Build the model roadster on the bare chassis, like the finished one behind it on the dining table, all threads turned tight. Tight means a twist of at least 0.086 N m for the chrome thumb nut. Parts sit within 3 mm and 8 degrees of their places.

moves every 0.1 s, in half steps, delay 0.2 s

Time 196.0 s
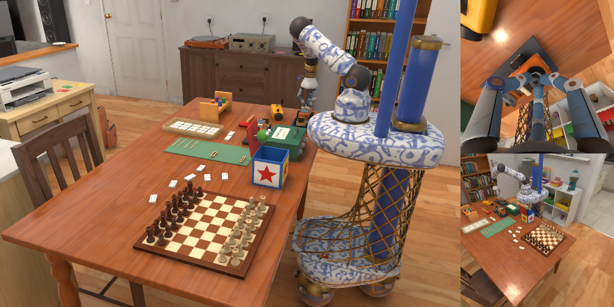C527 R604658719500600500600500490014t500481646i511507645m490509646e574550657

R499500499501608501500e474528493
R499498499501608501500
R499498501500608500500t500511495i488494493
R500498503500606500500
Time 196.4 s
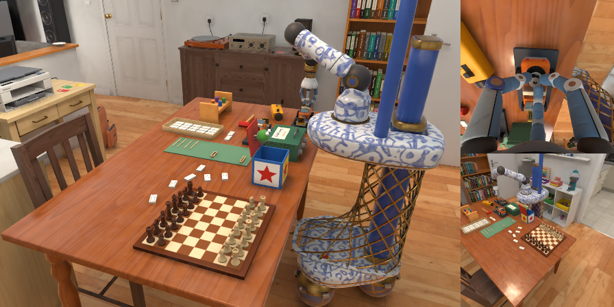C527 R604658718500600500552500414014t500481646i511507644m489509646e567557656

R500498503501604501500e483526495
R500498503501590501500
R503498503500568500500
R503498503500538500500t500510496m512485491
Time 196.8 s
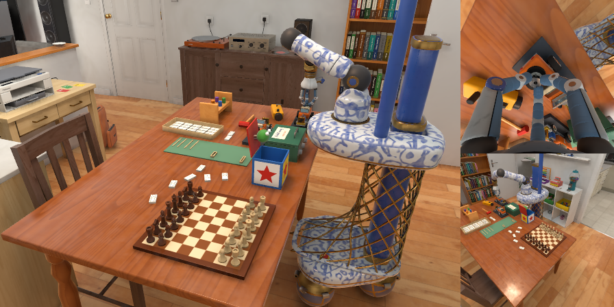C527 R603658718500600500478500402014t500482646i510508644m489509646e564562655

hold
R504498504
hold
R500500500500500500500
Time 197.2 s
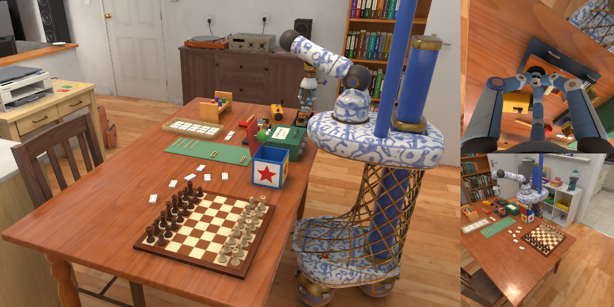C527 R603658718500600500462500408015t500482646i510508644m488509647e563563655

hold
Rm514485489
hold
R500500500500500500500
Ri489493493m513486490
hold
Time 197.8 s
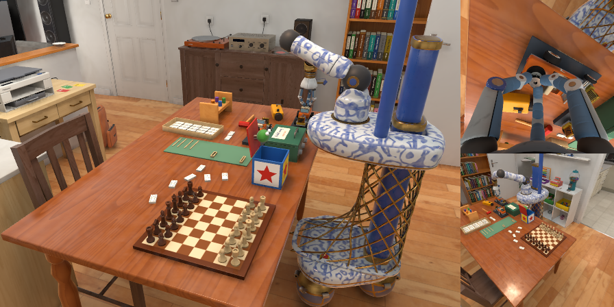C527 R603658718499600500461500408014t500481646i510508644m489508646e563563655

hold
Rt499510495i490494494m514488491
R503498503500496500500t500505498i495497497m506493496
R506498505500490497500t500500501i500501500m499500500
R504498504500480497500t500499500i501500500m499500500
R503498503500468500500t500498500i501500500m499500500
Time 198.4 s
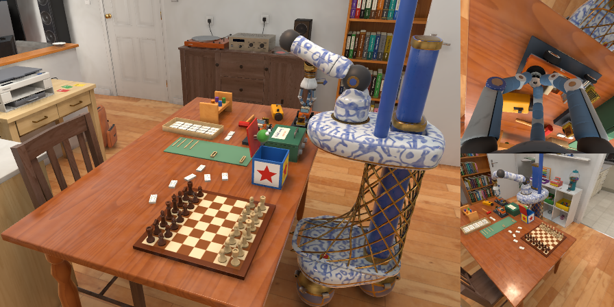C527 R603658718500600500462500407015t500481646i511508645m488509647e563563655

R504498501500446500500t500497499i502499499m499499499
R503498500499426499500t500496500i503500499m498500499e510484504
R500498500499408499500t500498500i503500499
R500498500499396499500m499501499
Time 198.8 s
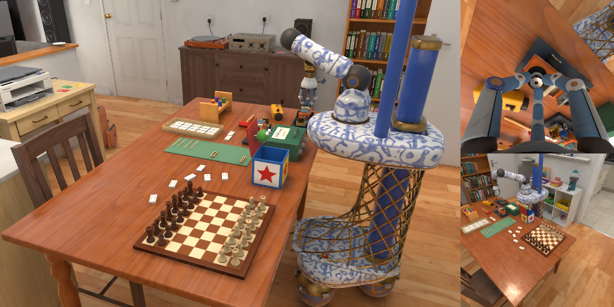C527 R604657719500600501493501400022t500479646i513510645m484510647e565560655

R501498499499392499500i501500500m500501499e519476503
R499498499499390499500i503501501m496502500
R499500499500388500500i504501502
R500500500499388501500e523476507
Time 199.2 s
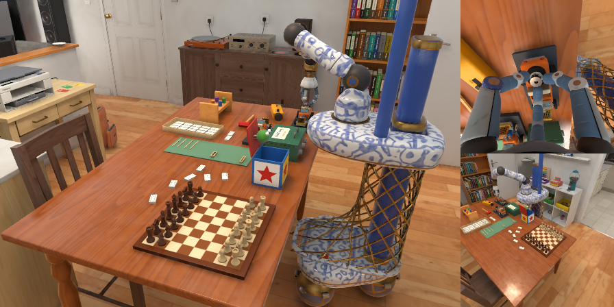C527 R604657719500600500566500425025t500477646i515510644m484511646e569555656

R500498500499390499500i503501501m498500500
R499498501499390499500i502501501
R500500500499390499500
R500500500500390500500
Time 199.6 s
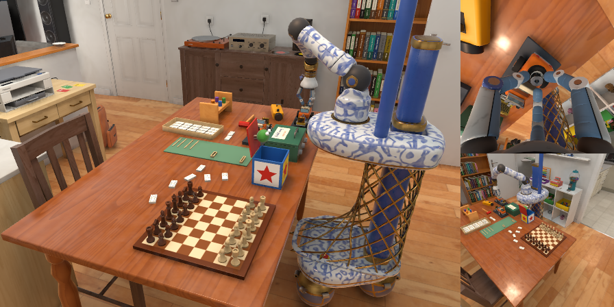C527 R604657719500600500600500501030t500477646i519511646m480512646e575549657

R499498499499390501500
R499498499497390500500e529480507
R500500500499390499500
R499500501500390500500
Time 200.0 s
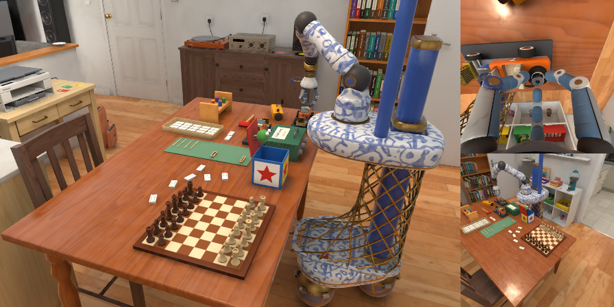C527 R604657719500600500566500575031t500477646i520512647m480512646e582543659

R500500500500390500500
R500498500500390500500
R499498499499390499500e530486505
R499500499499390499500
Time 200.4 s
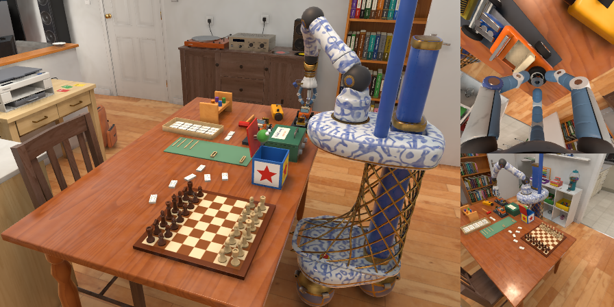C527 R604657719500600500487500599031t500477646i520512647m480512646e590539660

R499500501500390500500
R499500501500390500500
R500498500499390499500
R499498499499390499500e529492507
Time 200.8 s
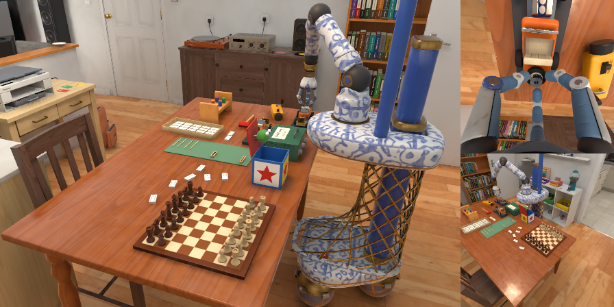C527 R603657719500600500417500555031t500477646i520512647m480512646e598536662

R499500499500390500500
R497500500500390500500
R499500501500390500500
R500502500500392500500
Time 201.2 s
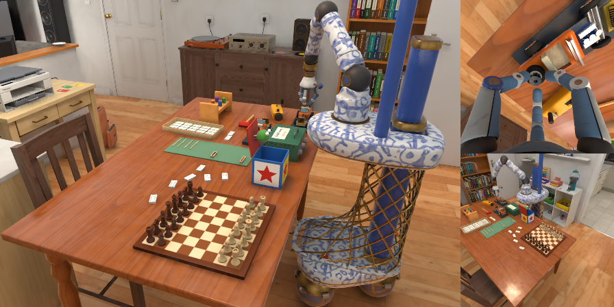C527 R603657719500600500401500484031t500477646i520512647m480512646e603535663

R499504499500408500500
R499502499500430500500e516500503
R500502500500462500500
hold
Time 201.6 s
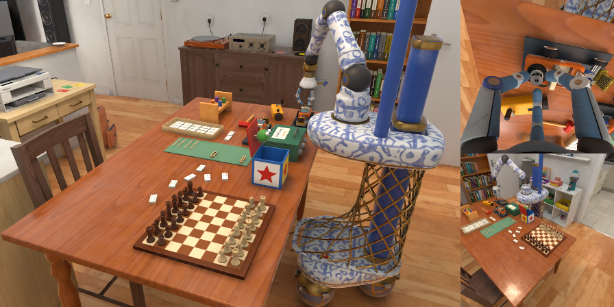C527 R603657719500600500447500415031t500477646i520512647m480512646e611534665

hold
hold
R500498500500502500500t500504500i496497500m503498500
R500498500500506500500
R500500500500518500500t500504500i496497500m503498500
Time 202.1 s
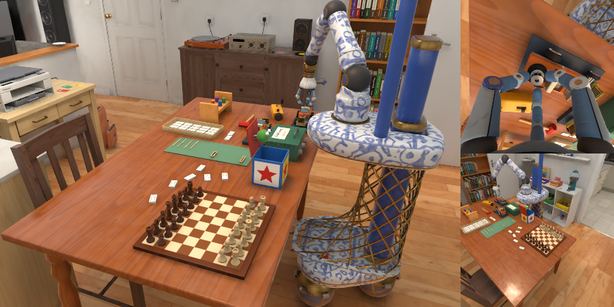C527 R603657719500600500456500410030t500477646i520512647m480512646e611534665

R500500500500532500500t500504500i495498500m503498500
R500500500500552500500t500499500i495498500m503498500
R501500499500570500500t500499500i499500499m503498500
R501500499500590500500m504498500
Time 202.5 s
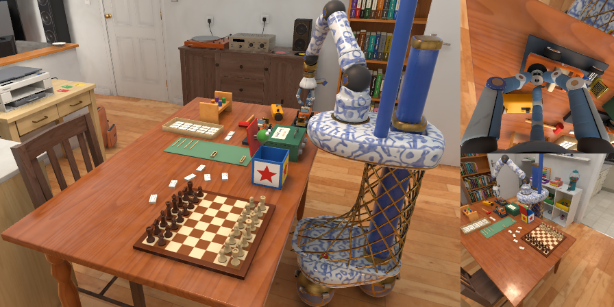C527 R603657719500600500440500420021t500481647i516509647m483510646e609534665

R500500500500604500500
R500500500500610500500m504498500
R500500500501610501500m504498500
R500500500501610501500t500503499i497499499m502497499
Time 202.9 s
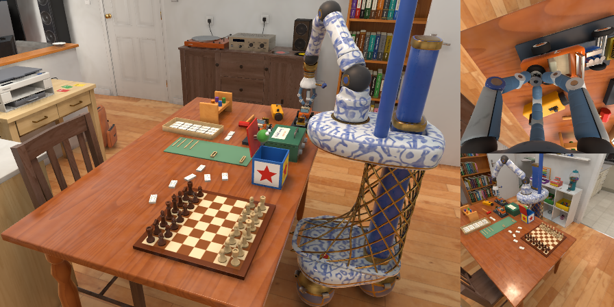C527 R603657719500600500402500479020t500479647i515509646m487508646e602535663

R501500499499610501500t500509497i491495496m508493495e458512493
R501500499499610501500t500513494i486492492m514490490
R500500497500610500500t500513494i487492493m516488489
R501500496500610500500i489493493
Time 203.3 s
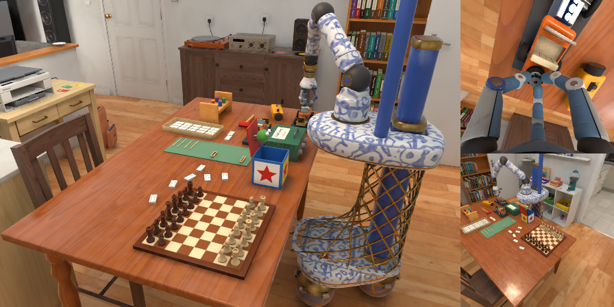C527 R603657719500600500419500559016t500481646i512507645m488509647e594537662

R501500496500610500500t500511495
R501500496500610500500m515487490
R500500494500610500500
R500500494499612501500
